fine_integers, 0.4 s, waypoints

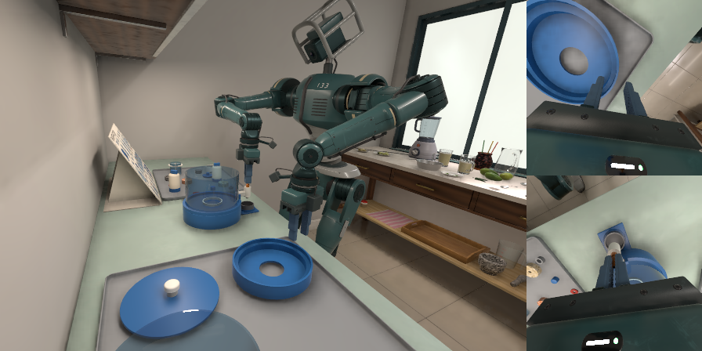R 412 7 125, 0 -1 -100, 31 95 -1, 6. L 476 341 85, 0 0 -100, -100 -8 0, 36. Base. Camera 920 743 407, -59 -75 -28, -79 60 6
41186,689,12468,-4850,-31036,136,586,47621,34115,8527,-23081,21267,-10,3612,0,0,0

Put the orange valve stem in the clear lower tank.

41199,685,11520,-4852,-31033,136,0,47621,34112,8526,-23080,21268,-10,3612,-2,-1,1
